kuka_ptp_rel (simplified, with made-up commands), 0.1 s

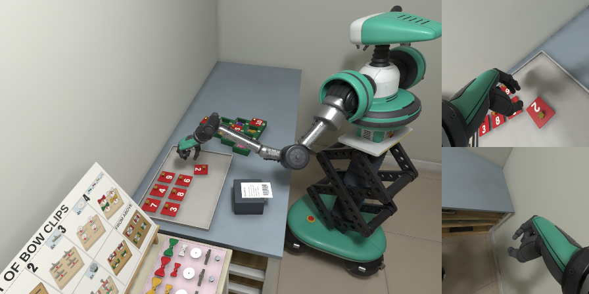R joints 19 61 43 132 77 -114 22, 364 -385 305, 0 0 -100, 100 -1 0, 10, tips 15 29 124, 15 65 126, 6 44 74, -10 40 66, -22 39 59. L joints -2 53 50 82 47 -74 0, 378 726 92, 0 0 -100, -80 -60 0, 24, tips 15 -28 124, 24 -67 126, 6 -67 125, -10 -40 66, -21 -39 60. Torso joints 190. Base. Camera -447 1177 928, 61 -46 -64, -60 -80 0

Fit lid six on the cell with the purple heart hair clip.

R: GRIP(10.8)
L: PTP_REL {A1 1.38, A2 1.67, A3 -0.32, A4 -5.31, A5 1.34, A6 1.65, A7 -3.47}
L: GRIP(23.6)
